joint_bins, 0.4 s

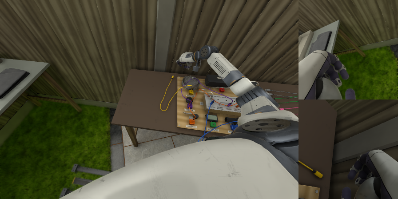R joints 30 55 -21 73 73 -51 -50, 636 -496 940, 27 -22 -94, 80 60 9, 7, tips 18 31 106, 18 62 108, 7 44 74, -10 40 66, -21 39 60. L joints -19 63 51 125 73 -92 12, 391 469 1136, 0 0 -100, -100 1 0, 10, tips 17 -29 107, 18 -65 108, 6 -43 74, -10 -40 66, -21 -40 59. Torso joints 773. Base. Head -22 55. Camera 117 -27 1474, 53 -22 -82, -38 -93 0

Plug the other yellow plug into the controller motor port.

142 98 111 91 108 151 90 19 128 128 128 128 128 128 128 128 128 128 128 128 128 128 128 128 128 128 128 128 128 128 27 128 128 128 128 128 128 128 128 128 128 128 128 128 128 128 128 128 128 128 128 128
